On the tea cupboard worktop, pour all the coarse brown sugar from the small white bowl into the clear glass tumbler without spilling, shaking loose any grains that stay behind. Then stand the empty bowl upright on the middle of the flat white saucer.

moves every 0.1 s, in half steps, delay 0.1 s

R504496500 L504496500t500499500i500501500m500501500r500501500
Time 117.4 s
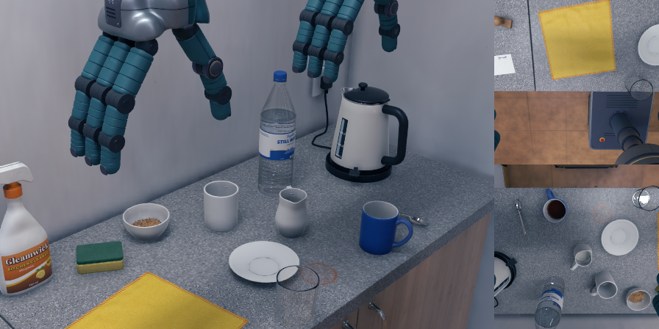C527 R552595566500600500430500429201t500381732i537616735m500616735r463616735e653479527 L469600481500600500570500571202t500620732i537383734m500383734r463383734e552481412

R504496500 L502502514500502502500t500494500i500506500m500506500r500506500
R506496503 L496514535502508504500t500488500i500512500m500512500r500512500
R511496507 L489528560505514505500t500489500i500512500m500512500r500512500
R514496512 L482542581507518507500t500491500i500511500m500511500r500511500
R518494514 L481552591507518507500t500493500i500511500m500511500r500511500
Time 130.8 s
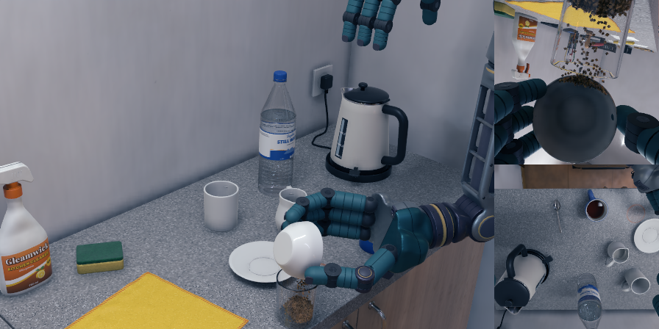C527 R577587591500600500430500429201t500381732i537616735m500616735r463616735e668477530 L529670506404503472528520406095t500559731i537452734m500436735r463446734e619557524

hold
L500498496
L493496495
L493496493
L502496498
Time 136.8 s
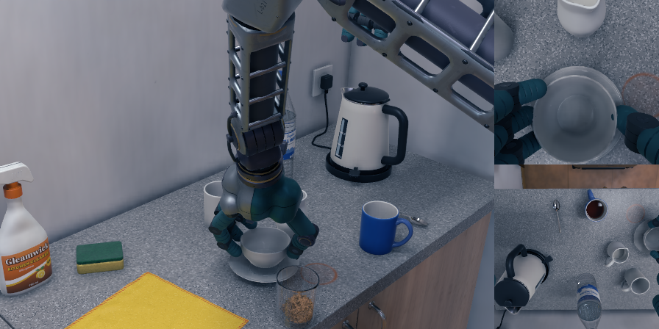C527 R577587591500600500430500429201t500381732i537616735m500616735r463616735e669478530 L512691543509591541593507464095t500559731i537452734m500436735r463446734e514523439

L500502500
L500504500
L500506500
L502506498
L502506498502500500500
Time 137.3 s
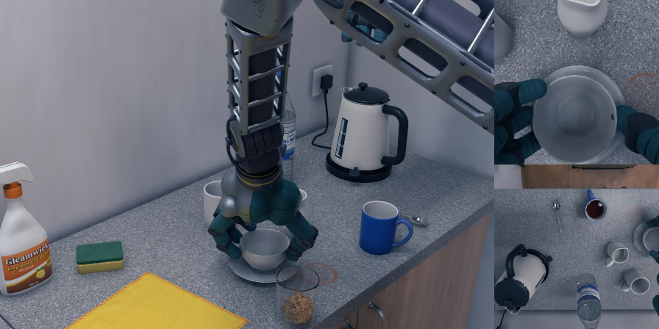C527 R577587591500600500430500429201t500381732i537616735m500616735r463616735e669478530 L512693543509591541593507464095t500559731i537452734m500436735r463446734e513525440

L502506498
L502506498
L502506500
L502506500
L502506498
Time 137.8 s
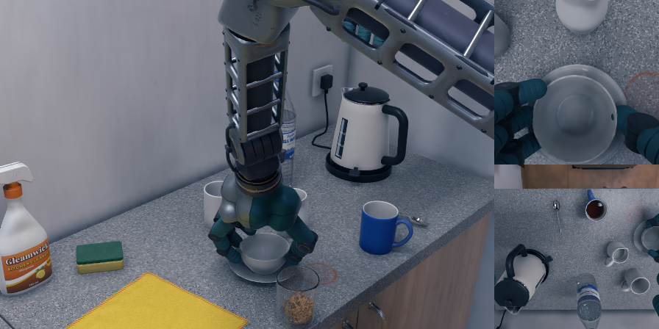C527 R577587591500600500430500429201t500381732i537616735m500616735r463616735e669478530 L512695543509590542593507464095t500559731i537452734m500436735r463446734e512526440

L502496498
hold
hold
hold
hold
hold
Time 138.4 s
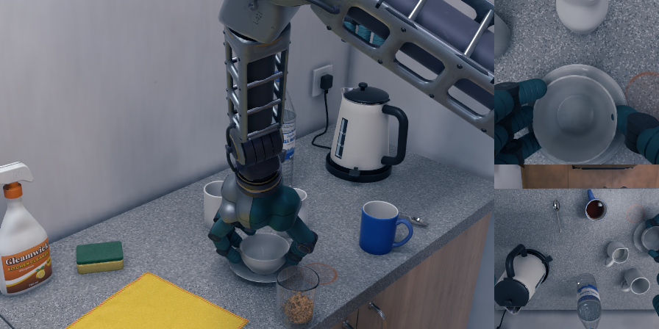C527 R577587591500600500430500429201t500381732i537616735m500616735r463616735e669478530 L512695543509591542593507464095t500559731i537452734m500436735r463446734e512526440

Lt500491499i500501500m500510499r500506499
Lt500501500i500501500m500501500r500501500
Li500499500m500499500r500499500
Lt500501500i500498500m500498500r500498500
Lt500501500i500497500m500498500r500497500
Lt500502500i500496500m500497500r500497500
Lt500509500i500485500m500491500r500488500
Li500480501m500493500r500490500
Lt500505500i500487501m500497500r500491500
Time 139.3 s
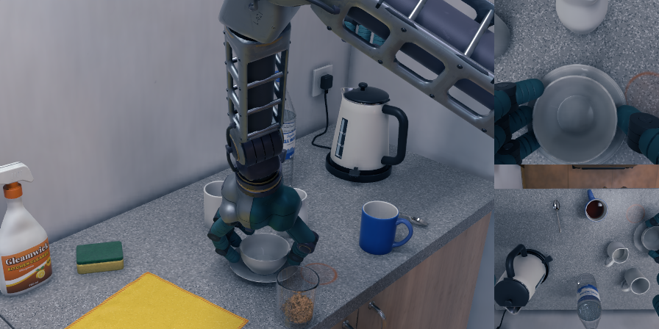C527 R577587591500600500430500429201t500381732i537616735m500616735r463616735e669478530 L512695543509591542593507464109t500566732i537442734m500429735r463439734e513526440

Li500496500m500502499r500494500
L502494498i500501500m500504500r500494501
L502490498m500504500
L502476498t500506500i500494500m500497500r500492500
L502456498t500509500i500491500m500494500r500493500
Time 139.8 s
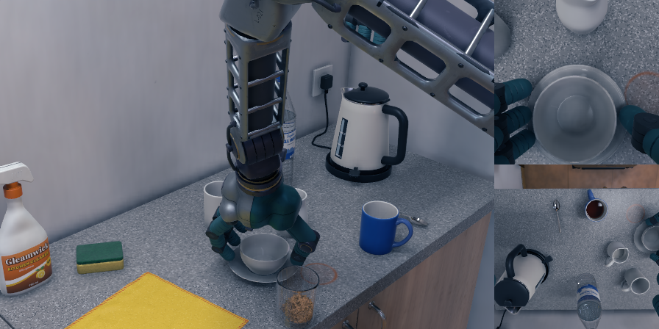C527 R577587591500600500430500429201t500381732i537616735m500616735r463616735e669478530 L512693543509591542593507464111t500570732i537433735m500430735r463430735e513525439

L500434496i500492500
L499416492m500497500r500498500
L500406486
L500402482
L498404480
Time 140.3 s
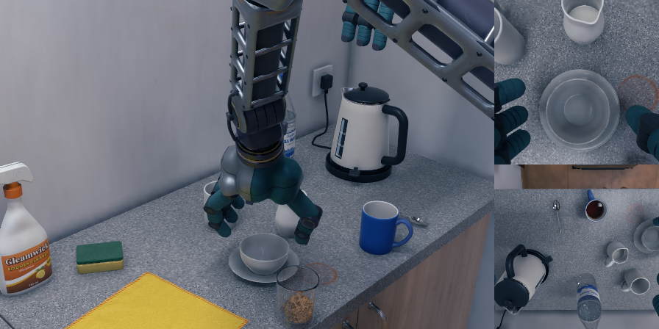C527 R577587591500600500430500429201t500381732i537616735m500616735r463616735e669478530 L512675541508590542593508465124t500577732i537425735m500425735r463425735e519511429

L497406478
L498420480
L498438484e506488463
L499464490
L500484496
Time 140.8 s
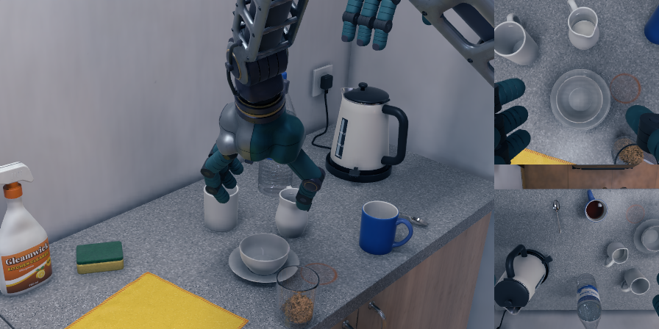C527 R577587591500600500430500429201t500381732i537616735m500616735r463616735e668478530 L511655536508591542593508465124t500577732i537425735m500425735r463425735e525503417

hold
hold
hold
hold
L502496498
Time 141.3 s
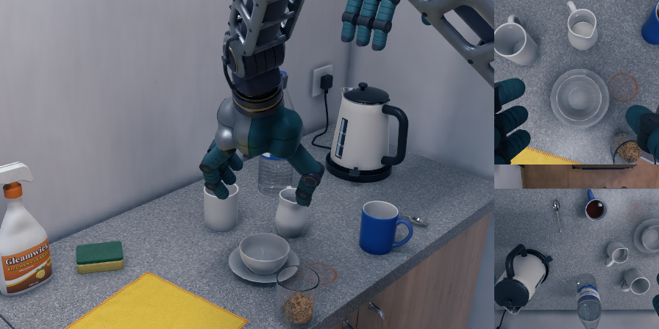C527 R577587591500600500430500429201t500381732i537616735m500616735r463616735e669478530 L510654536509591541593507464124t500577732i537425735m500425735r463425735e524503417

L502494498
hold
hold
hold
hold
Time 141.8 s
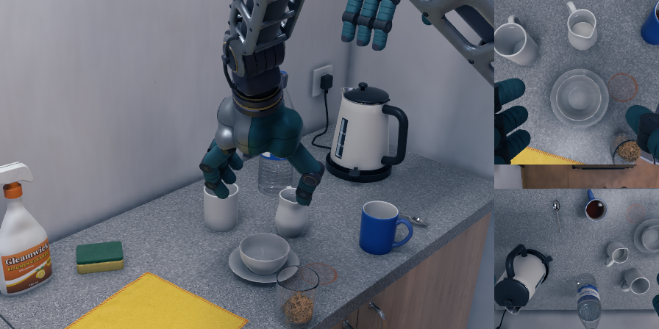C527 R577587591500600500430500429201t500381732i537616735m500616735r463616735e669478530 L510654536509591542593507464124t500577732i537425735m500425735r463425735e525503416

hold
hold
hold
hold
hold
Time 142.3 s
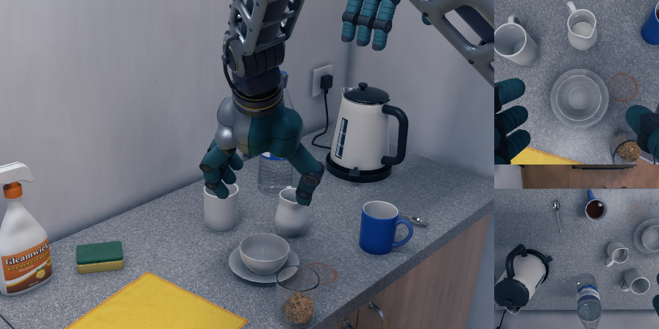C527 R577587591500600500430500429201t500381732i537616735m500616735r463616735e669478530 L510654536509590542593507464124t500577732i537425735m500425735r463425735e525503416

done
